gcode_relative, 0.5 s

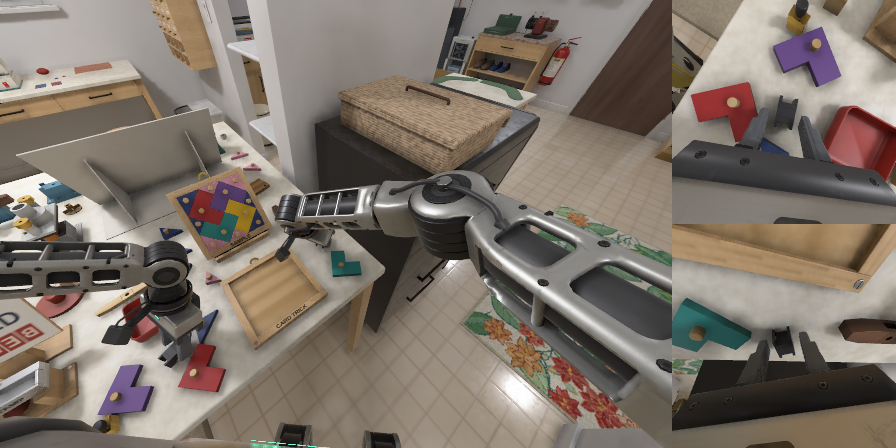R 516 80 28, 39 -16 -91, 37 93 0, 42. L 225 340 28, -37 19 -91, 46 89 0, 43. Base. Head 4 48. Camera 119 6 541, 67 5 -74, 7 -100 0

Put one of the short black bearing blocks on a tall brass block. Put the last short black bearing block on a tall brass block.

T1 G91 G1 X-0.1 Y-0.4 Z-0.4 A0.0 B0.0 C0.0 S0.0
T2 G91 G1 X0.1 Y0.0 Z-0.4 A0.0 B0.0 C0.0 S0.2
